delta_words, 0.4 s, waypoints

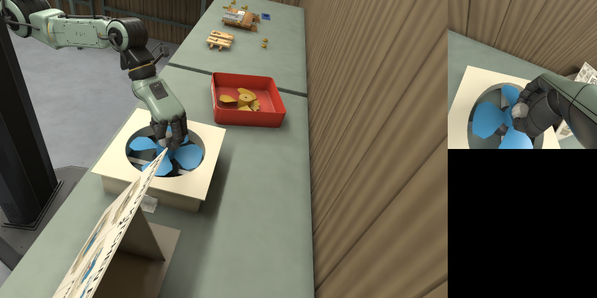R -70 534 611, 0 100 0, 73 0 -69, 31, tips 19 31 148, 31 80 149, 8 81 150, -13 50 69. Camera 657, 10 67 74, 99 -15 0

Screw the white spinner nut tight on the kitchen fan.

R near 1 cw 28 close 15t501516496i498493498m499492497r500502499
